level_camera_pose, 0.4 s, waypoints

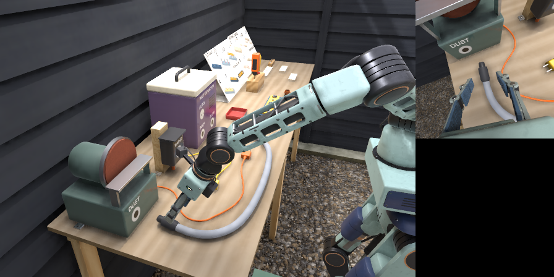R -91 618 679, -42 88 23, 47 0 88, 65. Base. Camera 1558, -1 50 87, 100 1 0
R477655420458588523547500588065 B500500500

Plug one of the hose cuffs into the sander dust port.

R476657420458587524547499588053
